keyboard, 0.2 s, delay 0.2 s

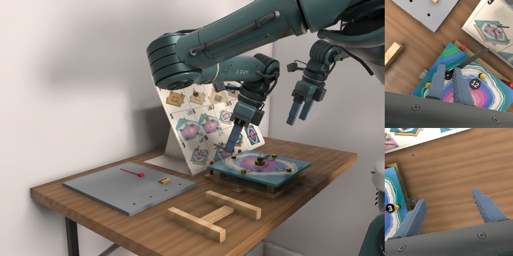R 320 221 1079, -23 95 22, 65 -2 76, 76. L 97 252 886, -34 94 9, 26 1 96, 14. Base. Camera 354, 0 23 97, 100 0 0

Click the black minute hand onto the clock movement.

L> d27 f1 w7 q6 x14
